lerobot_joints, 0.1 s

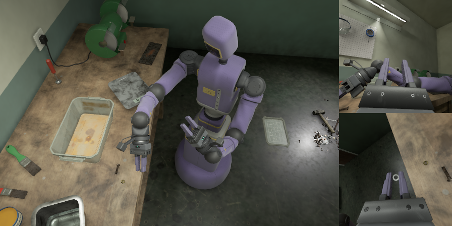R joints 89 15 -44 50 -122 67 20, 612 -79 94, 65 37 -67, 18 -92 -34, 14. L joints 49 3 -11 85 -41 58 -73, 430 8 219, 0 -69 72, -100 0 0, 28. Torso joints 258. Camera 902 203 924, -54 -30 -79, -49 87 0
{"right_j1.pos": 88.8, "right_j2.pos": 15.1, "right_j3.pos": -44.2, "right_j4.pos": 50.4, "right_j5.pos": -122.1, "right_j6.pos": 66.7, "right_j7.pos": 20.3, "right_grip.pos": 21, "left_j1.pos": 48.5, "left_j2.pos": 3.4, "left_j3.pos": -11.1, "left_j4.pos": 85.2, "left_j5.pos": -41.2, "left_j6.pos": 58.0, "left_j7.pos": -72.6, "left_grip.pos": 41, "t1.pos": 258.2}

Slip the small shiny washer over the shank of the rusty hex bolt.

{"right_j1.pos": 88.6, "right_j2.pos": 15.1, "right_j3.pos": -40.2, "right_j4.pos": 50.7, "right_j5.pos": -115.9, "right_j6.pos": 68.8, "right_j7.pos": 20.5, "right_grip.pos": 14, "left_j1.pos": 48.5, "left_j2.pos": 3.4, "left_j3.pos": -11.1, "left_j4.pos": 85.2, "left_j5.pos": -41.2, "left_j6.pos": 58.0, "left_j7.pos": -72.6, "left_grip.pos": 41, "t1.pos": 258.2}
